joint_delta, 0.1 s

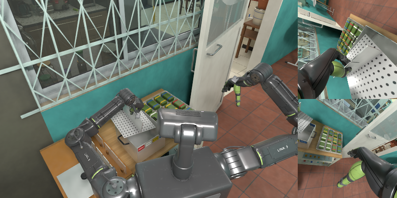R joints 23 104 20 112 105 -90 26, 345 -402 450, 0 0 -100, 100 0 0, 96, tips 15 -12 123, 21 106 124, 4 106 125, -13 107 122, -28 104 102. L joints 87 25 -72 91 68 -76 -15, 567 48 269, 36 30 -88, -36 92 17, 0, tips 15 -39 124, 25 -51 126, 6 -53 125, -10 -43 56, -22 -42 51. Torso joints 335. Base. Camera -327 207 1089, 75 -21 -62, -28 -96 -1

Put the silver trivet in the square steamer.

R501499500500500499500500 L495490494517467502546500t503481492i496511495m499508496r500500500l501501501 B500500500
